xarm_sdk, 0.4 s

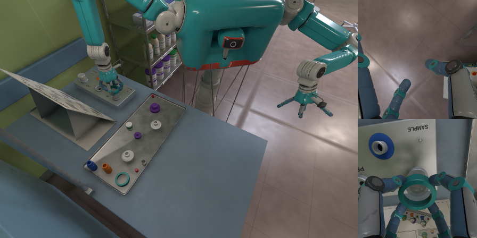R 68 -566 955, 1 1 -100, 99 -11 1, 49, tips 0 -32 123, 32 0 123, 0 31 123, -31 0 123. L 418 273 993, 27 28 -92, 66 -75 -4, 36, tips 0 25 124, 96 0 108, 0 -24 123, -96 0 108. Base. Camera 762 -400 1578, -57 16 -81, 22 98 3
right.set_servo_cartesian([68.3, -566.2, 954.7, 179.7, -0.4, 83.7])
right.set_gripper_position(333)
right.move_thumb(0.0, -31.7, 122.8)
right.move_index(31.7, 0.0, 122.7)
right.move_middle(0.0, 31.2, 122.7)
right.move_ring(-31.2, 0.0, 122.7)
left.set_servo_cartesian([418.4, 272.9, 993.0, -177.8, -23.0, 40.4])
left.set_gripper_position(240)
left.move_thumb(0.0, 24.9, 123.6)
left.move_index(96.5, 0.0, 108.3)
left.move_middle(0.0, -24.1, 123.4)
left.move_ring(-96.3, 0.0, 108.4)
base.move(0.0, 0.0, 0.0)

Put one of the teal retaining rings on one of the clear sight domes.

right.set_servo_cartesian([67.8, -566.1, 944.7, 179.7, -0.4, 83.7])
right.set_gripper_position(234)
right.move_thumb(0.0, -15.6, 117.2)
right.move_index(8.7, 0.0, 113.4)
right.move_middle(0.0, 8.2, 113.5)
right.move_ring(-8.3, 0.0, 113.7)
left.set_servo_cartesian([418.4, 272.7, 993.0, -177.8, -22.9, 40.4])
left.set_gripper_position(244)
left.move_index(96.0, 0.0, 108.6)
left.move_middle(0.0, -24.9, 123.5)
